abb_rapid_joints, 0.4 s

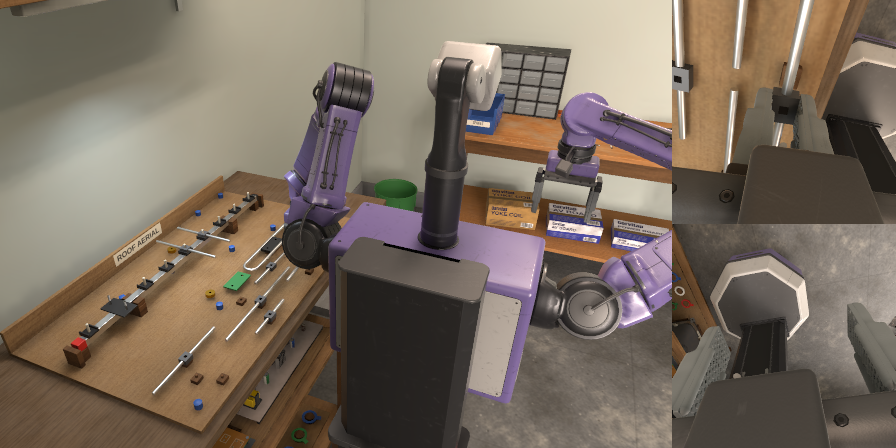R joints 151 51 60 117 -12 -115 95, 381 -188 300, 0 0 -100, 0 -100 0, 94. L joints 159 -6 -34 138 43 -36 -48, 311 392 79, 0 0 -100, 4 -100 0, 19. Torso joints 644. Base. Camera -698 -145 859, 78 35 -52, 40 -92 -1
T_ROB_R: MoveAbsJ [150.8,51.3,60.5,117.0,-11.6,-114.9,95.2], vmax, fine, tool0;
T_ROB_R: g_MoveTo 94.0;
T_ROB_L: MoveAbsJ [158.7,-6.3,-33.8,138.2,42.8,-36.3,-48.4], vmax, fine, tool0;
T_ROB_L: g_MoveTo 19.2;
Set_torso [643.8];
Set_base [0.0,0.0,0.0];

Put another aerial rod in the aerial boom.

T_ROB_R: MoveAbsJ [150.7,51.3,60.5,117.0,-11.7,-114.8,95.2], vmax, fine, tool0;
T_ROB_L: MoveAbsJ [162.6,-8.6,-51.8,137.7,41.8,-48.8,-40.9], vmax, fine, tool0;
T_ROB_L: g_MoveTo 0.2;
